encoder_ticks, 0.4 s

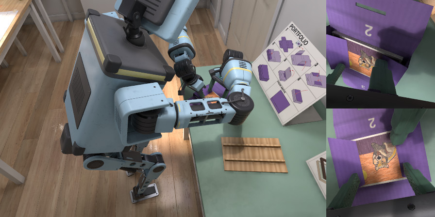R joints 109 15 -86 80 93 -101 53, 485 -60 30, -33 -9 -94, -23 97 -1, 80. L joints 118 12 -105 121 50 -79 130, 418 -33 28, 42 -17 -89, -19 94 -27, 0. Torso joints 330. Base. Camera -14 -711 918, 19 60 -78, 92 -38 -6
3293,2216,1067,2957,3112,899,2653,80,3390,2188,853,3420,2623,1152,3525,0,330,0,0,2048

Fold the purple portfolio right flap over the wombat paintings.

3287,2217,1065,2955,3108,905,2650,80,3404,2190,881,3425,2682,1142,3502,0,329,0,0,2048
